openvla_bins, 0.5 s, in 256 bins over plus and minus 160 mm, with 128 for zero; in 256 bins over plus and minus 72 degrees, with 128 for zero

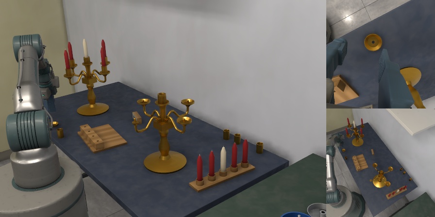R -573 8 2003, 7 84 54, 8 -54 84, 70. Base. Camera 841, -5 -92 -39

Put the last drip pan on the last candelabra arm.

128 130 135 128 128 128 199 128 128 128
